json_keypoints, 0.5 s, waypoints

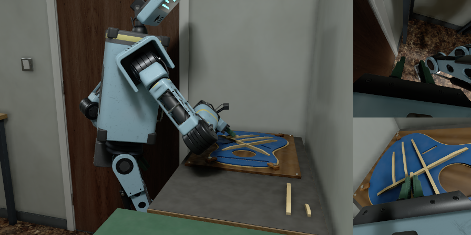R 426 -118 926, 78 14 -61, 7 -99 -13, 8. L 73 281 628, 56 -32 -76, -50 -87 -1, 36. Base. Camera -171 -1460 1360, 23 94 -24, 97 -24 0
{"right": {"points": [332.1, -134.4, 999.0, 425.1, -103.9, 928.2, 427.2, -131.4, 924.5]}, "left": {"points": [5.8, 319.0, 719.4, 59.4, 256.3, 627.8, 87.4, 305.0, 628.1]}, "base": [0.0, 0.0, 0.000]}

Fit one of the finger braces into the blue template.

{"right": {"points": [318.6, -124.1, 980.1, 407.2, -84.4, 908.9, 411.1, -103.7, 905.7]}, "base": [-0.2, -0.1, 0.000]}
